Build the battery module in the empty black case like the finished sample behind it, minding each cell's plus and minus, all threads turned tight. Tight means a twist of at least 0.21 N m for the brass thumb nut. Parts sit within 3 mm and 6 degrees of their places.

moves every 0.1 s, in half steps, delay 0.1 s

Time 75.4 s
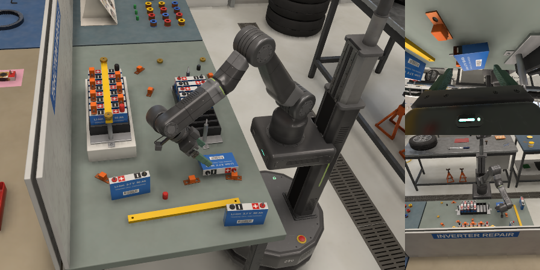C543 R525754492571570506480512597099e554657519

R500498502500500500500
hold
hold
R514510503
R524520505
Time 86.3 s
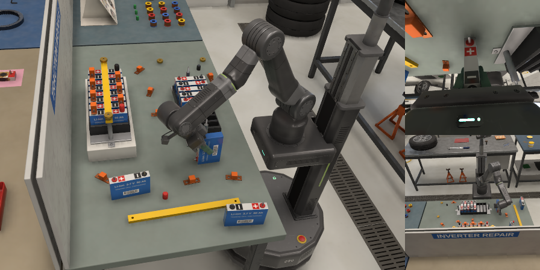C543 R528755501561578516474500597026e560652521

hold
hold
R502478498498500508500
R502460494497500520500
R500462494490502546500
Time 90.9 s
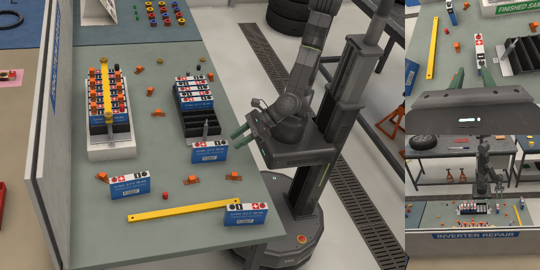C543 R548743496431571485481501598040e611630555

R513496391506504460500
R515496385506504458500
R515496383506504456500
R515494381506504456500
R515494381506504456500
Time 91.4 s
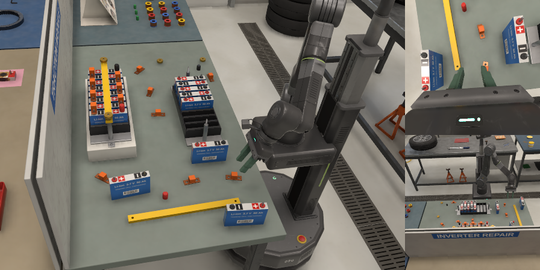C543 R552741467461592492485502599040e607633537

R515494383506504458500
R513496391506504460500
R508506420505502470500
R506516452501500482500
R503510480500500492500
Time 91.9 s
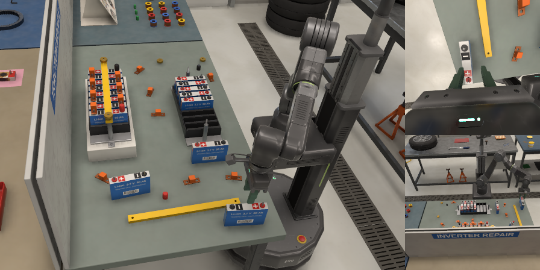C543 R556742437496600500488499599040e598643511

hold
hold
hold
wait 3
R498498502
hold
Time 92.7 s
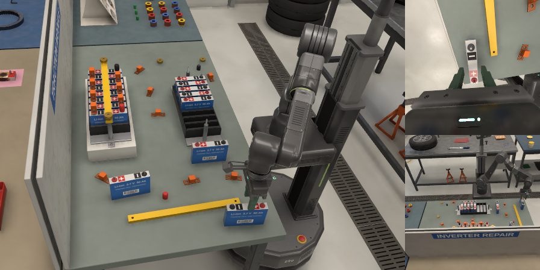C543 R556743434500600500488500599040e596645508

hold
R500502502
R500518504
R500536504
R500540502
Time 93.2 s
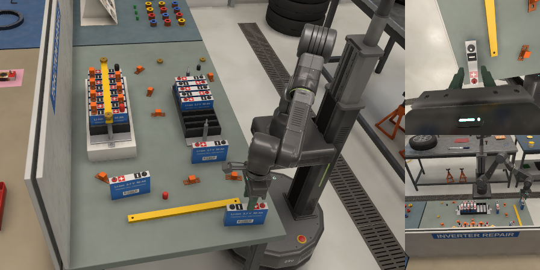C543 R556745434500600500488500599040e596645507

R500536502
R500522502
hold
R500498502
R500498502500502500460
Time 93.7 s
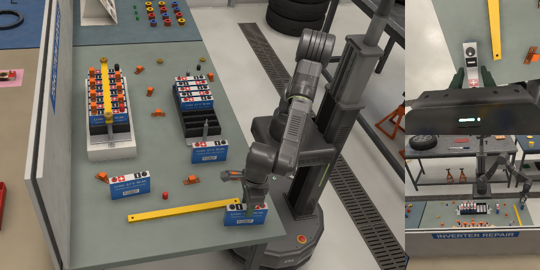C543 R556753434500600500488500599040e595647504

hold
hold
hold
hold
hold
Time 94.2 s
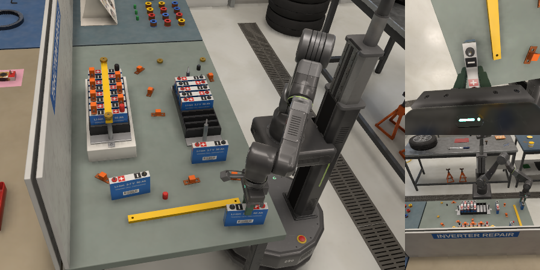C543 R556753434500600500489500599026e595647504

hold
hold
R500474504
R500448506
R495418520
R490402540500498500500
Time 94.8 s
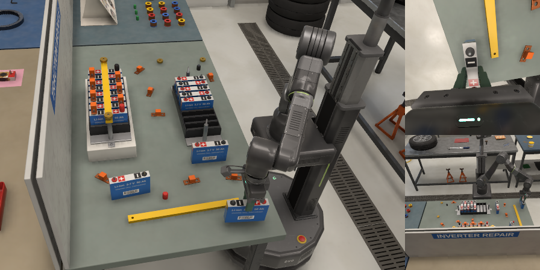C543 R555746435500600501489499599026e596646506

R481406565
R476424585500498500500
R470444599500496500500
R469458605
R467470610
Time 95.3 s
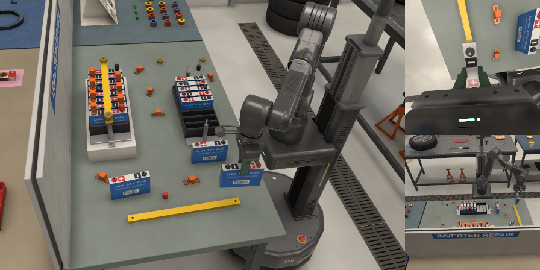C543 R549726456500600500487500599026e598637525

R467478612502498500500
R465482614502496502500
R465484614502496502500
R467484616500496500500
R465486616
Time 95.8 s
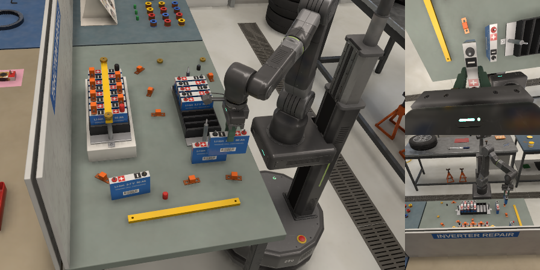C543 R539721486500600501484499599026e602632544

R465486614502498500500
R465484612502496502500
R465484614502496502500
R465486616
R467492614502498500500
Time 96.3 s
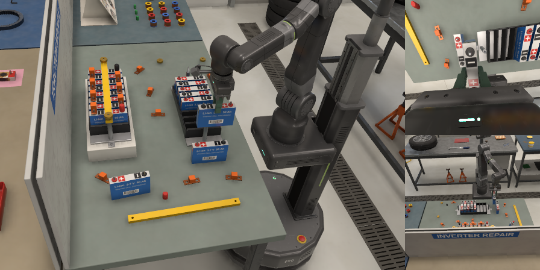C543 R529718516499600501481499598026e607630555

R465498614502496500500
R465512612
R467528606502498500500
R472552589502498500500
R479572569502498502500
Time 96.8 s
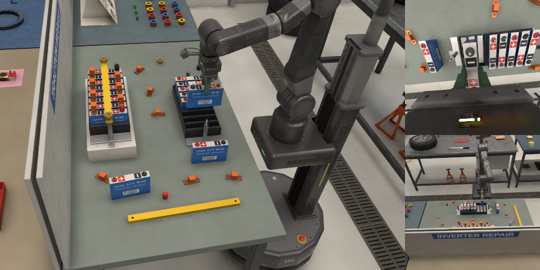C543 R520723546500600502479498598026e606630557

R488570541
R497554516
R500528504
hold
hold
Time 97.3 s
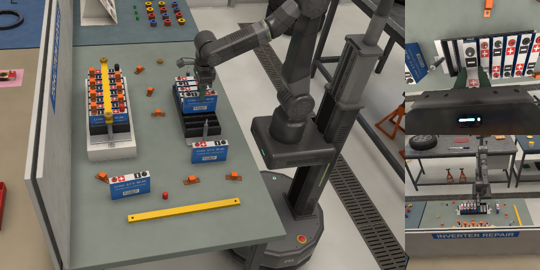C543 R518737553499600503478497598026e598631556

R502496500
hold
hold
hold
R502498498
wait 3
R500502500
R500510500500498498500
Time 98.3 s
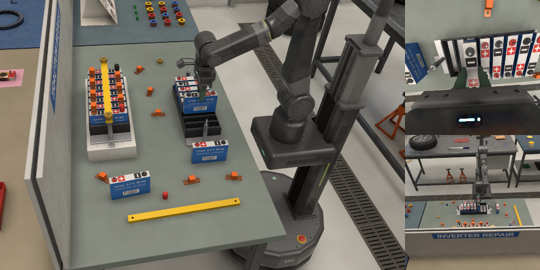C543 R518737553499600503478497598026e598631556

R500518500
R500524500500500500500
R502528500
R502528500
R502524500
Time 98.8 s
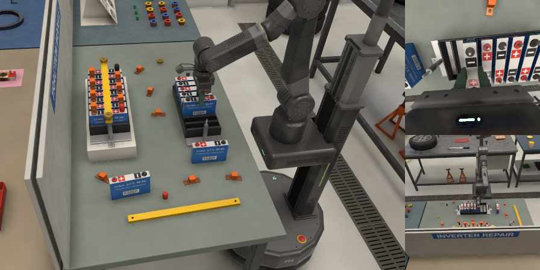C543 R517744553500600503478497597026e593632555

R502520500
R502518500
R502516500
hold
R502500500
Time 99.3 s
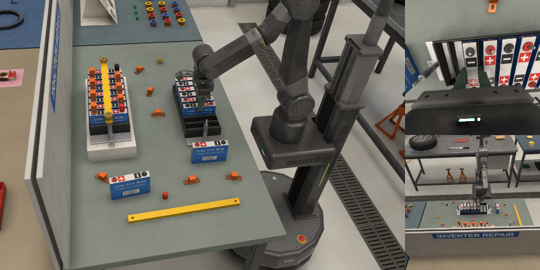C543 R517751553500600503478497597026e589633554

hold
hold
R502504500500500500510
R502504500500500500504
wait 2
R502492502
R502468500
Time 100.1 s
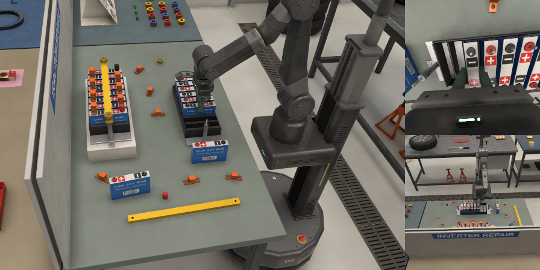C543 R517751553500600503478497597030e589633553

R504448490
R507436474
R512440447500500500510
R516456419
R520476403498502500500
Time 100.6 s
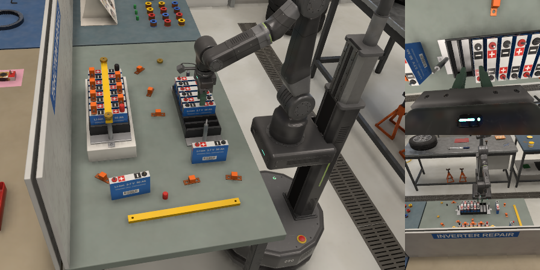C543 R519738547499600503478497597030e598631555

R519488397
R519496395496502498500
R521500395
R521508397
R522518399
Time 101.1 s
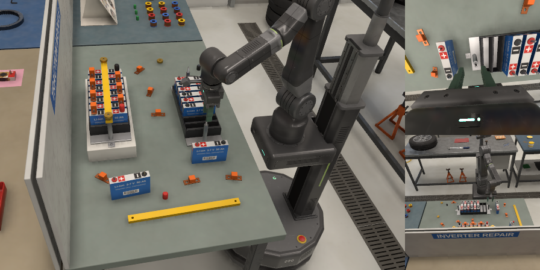C543 R524735519500600502479498598040e599631550

R516530419496502500500
R508542452
R503538480
R502518494
hold
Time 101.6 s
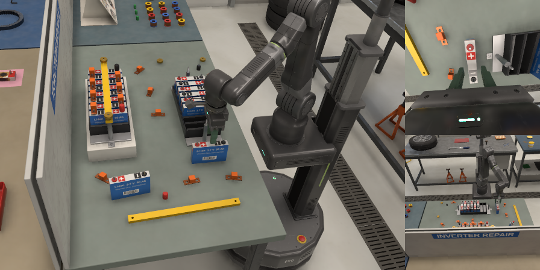C543 R528743501500600500480500598040e594633542

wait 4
R500500502
hold
hold
R500498502
R500502502
R500518502
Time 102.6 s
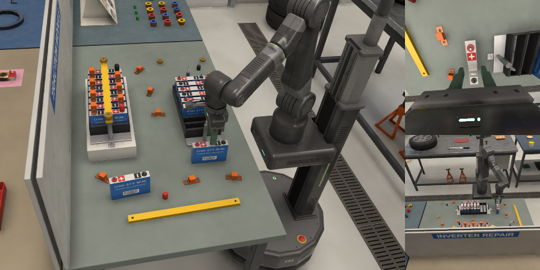C543 R528743501500600500480500598040e594633542

R500534502
R500540502
R500536500
R502522502
R502506502
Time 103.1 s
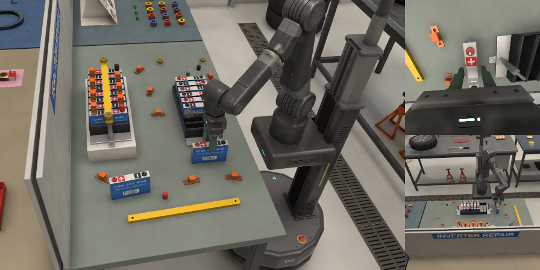C543 R528752501500600500480500598040e590635538

hold
R500498500500500500460
hold
hold
R502500502
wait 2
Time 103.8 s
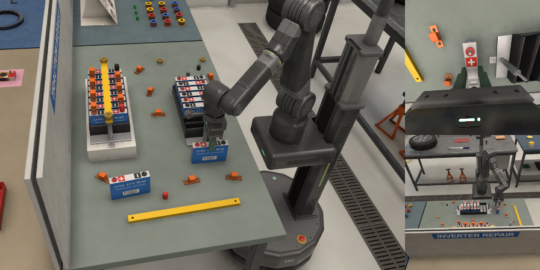C543 R528752501500600500480500598026e590635538

hold
hold
R502474504
R506444508
R509410516
R511386528500498500500
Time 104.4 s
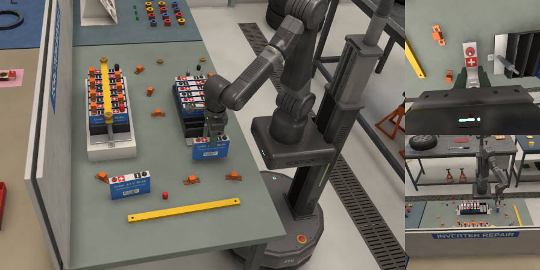C543 R529745502500600500480500598026e592634541

R508380542
R503390558
R490414583502500502500
R481444603
R471484611502498502500
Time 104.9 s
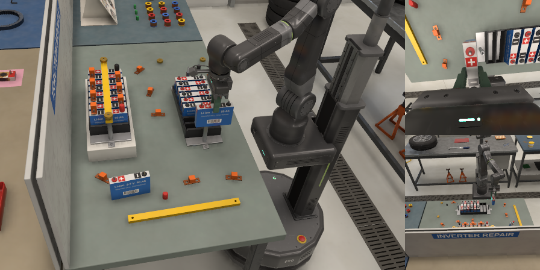C543 R528718518500600501479499598026e606630555

R467520612
R468554595504498500500
R473578575
R482576545
R491560520
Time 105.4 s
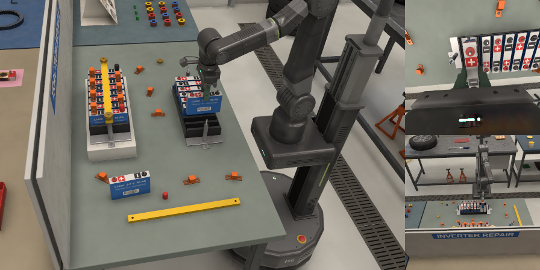C543 R520731543500600502478498597026e603631556

R498532506
hold
hold
hold
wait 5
R502502500
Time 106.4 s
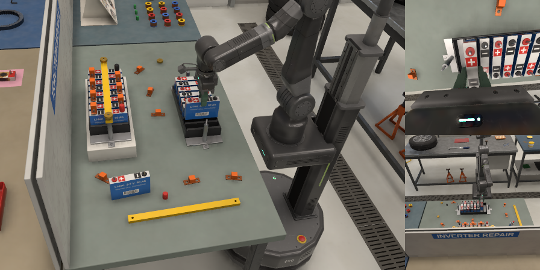C543 R520737544500600503478497597026e598631555

R502510500
R502520500
R502526500
R500528500
R500528500500500502500
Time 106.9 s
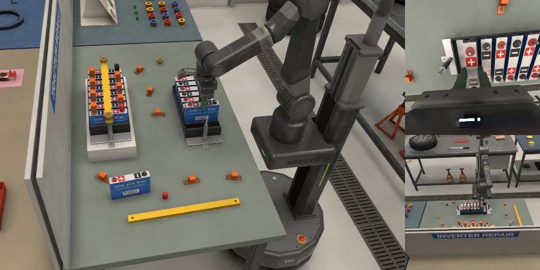C543 R520743544500600503478497597026e596632554

R502524502
R502520502
R502516500
R502516500
R502508500
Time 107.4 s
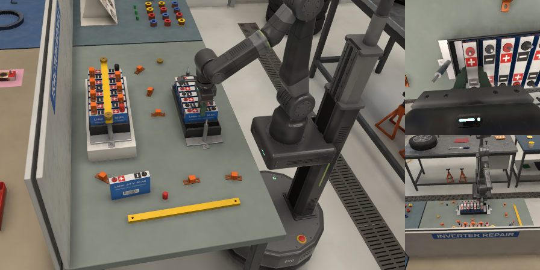C543 R519750544499600503478497597026e592633552

hold
hold
R502504502500500500510
R502504502500500500504
hold
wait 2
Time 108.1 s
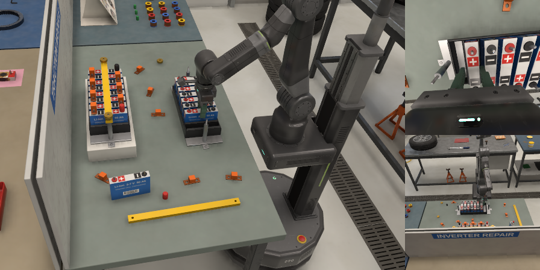C543 R520750544499600503478497597030e591633552

hold
R500488500
R502466498
R493452484500500500510
R478450463500498500500
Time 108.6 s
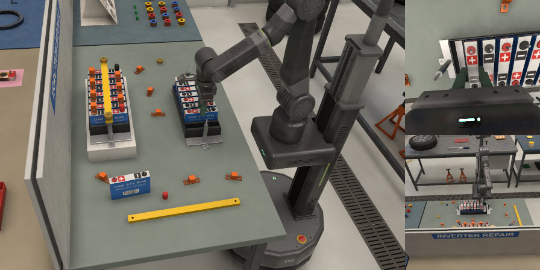C543 R519746544499600503478497597030e593632552

R457462438
R442482416500498498500
R436494403498496498500
R433498399498496500500
R434498401
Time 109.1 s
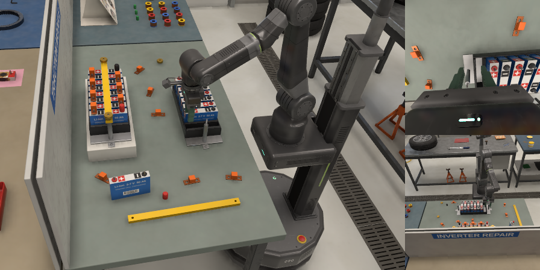C543 R506740523500600502475498597040e585635546

R434500401498496500500
R434500403
R434498403498496500500
R436498403
R436498403498498502500
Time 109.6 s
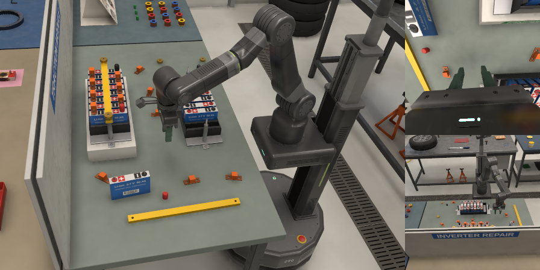C543 R487739495500600502472498596040e568645530

R436498403498496502500
R434498403498496500500
R434500403498496500500
R436502405
R446508420496498502500
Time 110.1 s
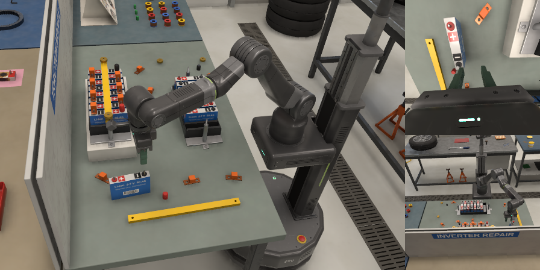C543 R469740468501600501469499595040e551663512

R464518448
R481516473
R494506490
hold
hold
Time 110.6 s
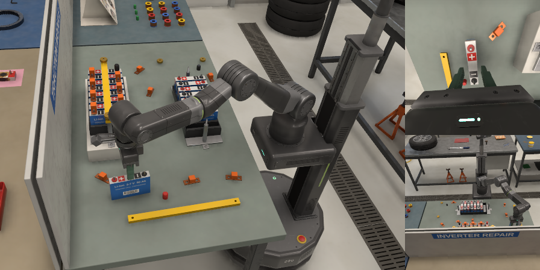C543 R462743457500600500469500595040e543679503

hold
hold
hold
R500496504
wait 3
R504518502500498500500
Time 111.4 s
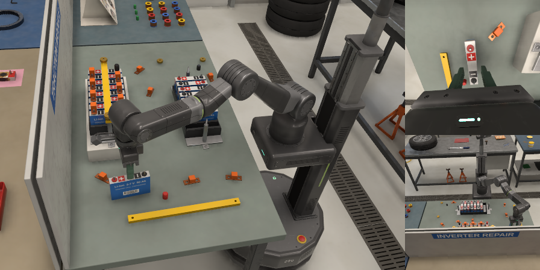C543 R462743458500600500469500595040e543679503

R504536502
R502542502
R500536502
R502520502
hold
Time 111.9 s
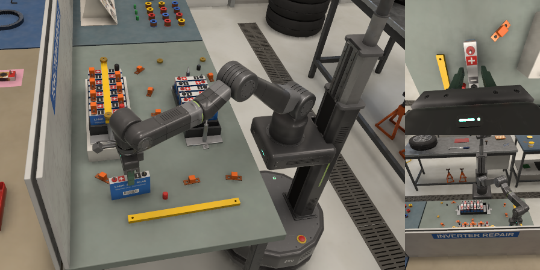C543 R462751457500600500468500595040e542680502

hold
R500498504500500500460
hold
R502500502
hold
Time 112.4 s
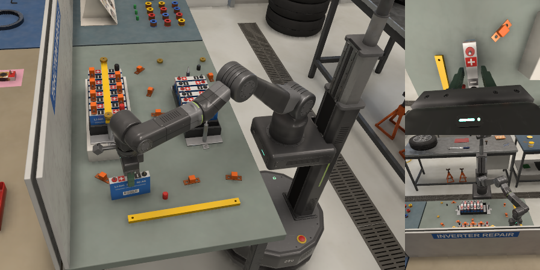C543 R462752458500600500468500595040e542680502

R502498502
hold
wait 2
R504472506500496498500
R509444512500490498500
R517410527498474502500
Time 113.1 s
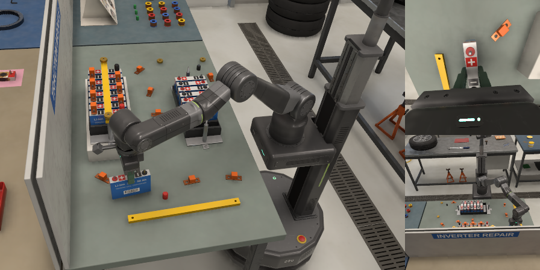C543 R462750458501600501466500594026e542680502

R528390543498456502500
R541388558500440500500
R549404568502428500500
R555420574500418500500
R559432577500414500500
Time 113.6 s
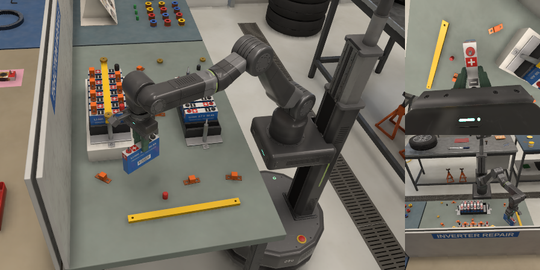C543 R472724472500600501423500564026e552662513

R562446579502414500500
R562458579502412500500
R562466579502412498500
R562472581502412498500
R562478579502412500500
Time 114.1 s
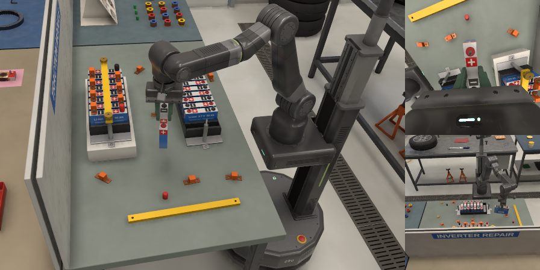C543 R488713493500600501401500486026e570644529

R562482579500412500500
R564488579502412498500
R563494577502412498500
R563502577502414498500
R561510577502414498500
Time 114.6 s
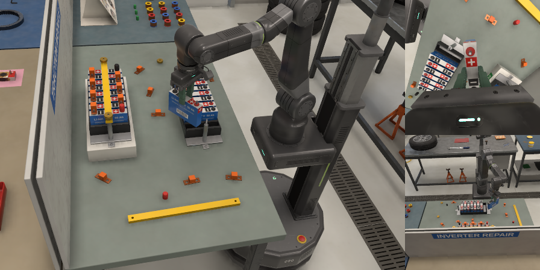C543 R505711514499600502444501417026e588634544

R561528577502412498500
R561546575500416498500
R553570564500432498500
R538586546502448498500
R521580527502470498500
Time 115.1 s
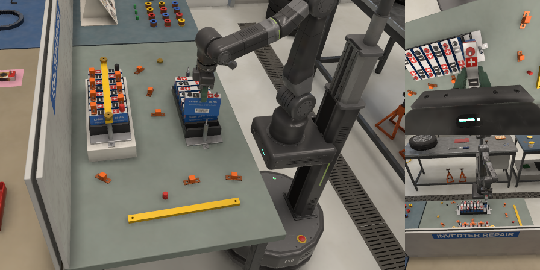C543 R520725533499600502513502401026e602631555

R511560512
R504530504500498500500
hold
R502494500
hold
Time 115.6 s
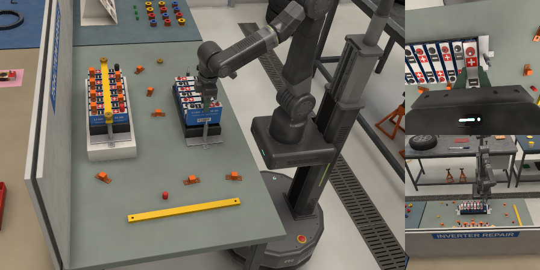C543 R522737536499600503523503403026e599631553

hold
hold
R500496500
R500496498
hold
R502496500
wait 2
R502502500
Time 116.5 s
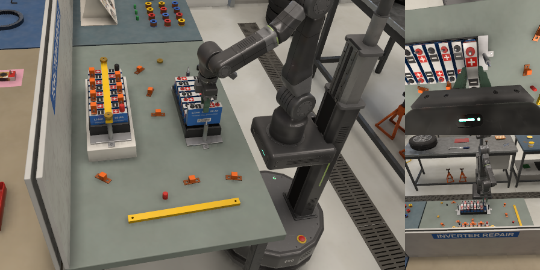C543 R522737535499600503522503403026e599631553

R502510502
R502520502502498500500
R502526502
R502528500500500500500
R500530502
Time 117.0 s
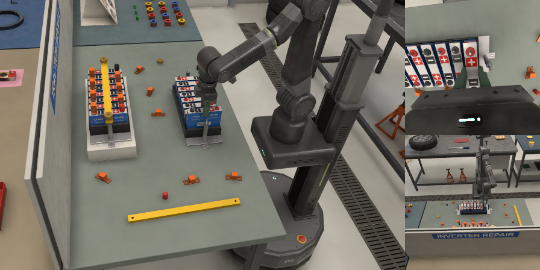C543 R522742535500600503523503403026e597632552

R502526502
R502520502
R502518500
R502516500
R502508502
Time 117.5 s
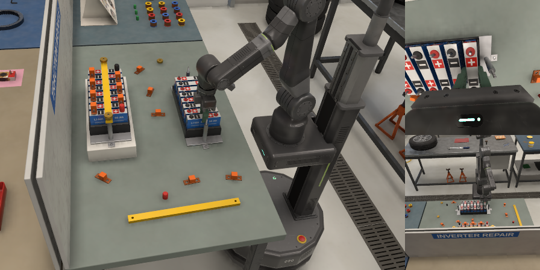C543 R522750535499600503523503403026e592633550

hold
hold
hold
R502502500502500500510
R502502500502500500504
hold
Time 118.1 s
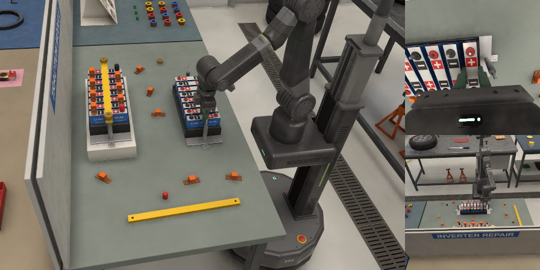C543 R522750535499600503523503403026e591633550

hold
hold
hold
R502488500
R502466500
